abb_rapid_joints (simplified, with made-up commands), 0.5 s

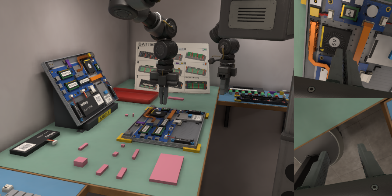R joints 75 52 -123 136 -61 -38 -16, 267 -323 898, 0 0 -100, 5 -100 0, 50. L joints 79 -3 -114 95 -67 -13 -64, 405 0 895, 1 0 -100, -95 -32 -1, 4. Torso joints 871. Base. Camera -176 976 1222, 54 -80 -27, -82 -57 3
T_ROB_R: MoveAbsJ [74.6,52.3,-123.2,135.9,-61.5,-38.2,-16.4], v10, fine, tool0;
T_ROB_R: g_MoveTo 49.9;
T_ROB_L: MoveAbsJ [79.2,-2.9,-114.1,94.8,-67.2,-13.1,-63.9], v10, fine, tool0;
T_ROB_L: g_MoveTo 4.0;
Set_torso [870.8];
Set_base [0.0,0.0,0.0];

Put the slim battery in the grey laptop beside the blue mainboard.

T_ROB_R: MoveAbsJ [74.6,52.2,-123.2,135.9,-61.5,-38.3,-16.3], v10, fine, tool0;
T_ROB_L: MoveAbsJ [79.5,14.2,-117.3,115.1,-66.9,-21.7,-62.3], v300, fine, tool0;
T_ROB_L: g_MoveTo 72.4;
